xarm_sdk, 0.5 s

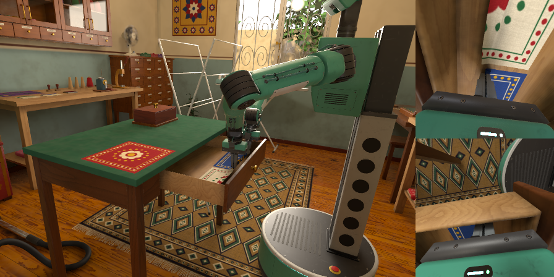R 419 -11 678, 0 11 -99, -100 -1 -1, 2. L 422 210 681, 0 -13 -99, 100 1 0, 2. Base. Camera 91 1273 1148, 39 -87 -29, -91 -42 4
right.set_servo_cartesian([418.8, -10.9, 678.0, -179.7, 6.6, -89.4])
right.set_gripper_position(14)
left.set_servo_cartesian([422.0, 210.3, 680.9, -179.9, 7.5, 90.3])
left.set_gripper_position(14)
base.move(0.0, 0.0, 0.0)

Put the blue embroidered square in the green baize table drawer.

right.set_servo_cartesian([418.6, -11.1, 678.6, -179.7, 6.5, -89.4])
right.set_gripper_position(139)
left.set_servo_cartesian([421.8, 210.2, 681.3, -180.0, 7.6, 90.3])
left.set_gripper_position(153)
base.move(0.0, -0.1, 0.0)
